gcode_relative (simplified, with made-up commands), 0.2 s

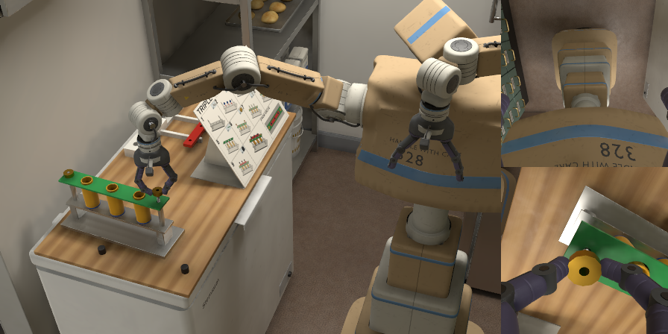R 315 -696 218, 1 0 -100, 38 -93 1, 21, tips 0 -19 144, 0 19 145. L 284 -10 434, 0 0 -100, 0 -100 0, 126, tips 0 75 146, 0 -74 147. Base. Camera 1487 87 1390, -72 -31 -63, -36 93 -5

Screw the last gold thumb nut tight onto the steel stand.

T1 G91 G1 X1.4 Y-1.2 Z-3.3 A-0.1 B-0.6 C0.0 S6.5
